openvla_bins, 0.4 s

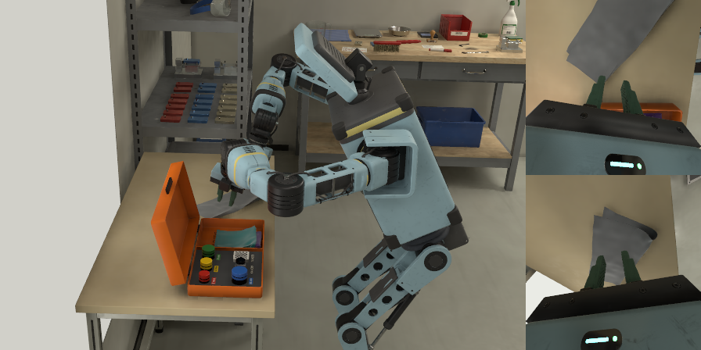R -58 7 2343, -31 92 23, 92 35 -17, 29. L -118 79 2182, -16 72 67, 92 36 -17, 30. Base. Camera 1052, 3 -91 -41

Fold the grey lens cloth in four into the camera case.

105 123 133 115 89 99 68 137 122 136 136 95 98 69 128 128 128
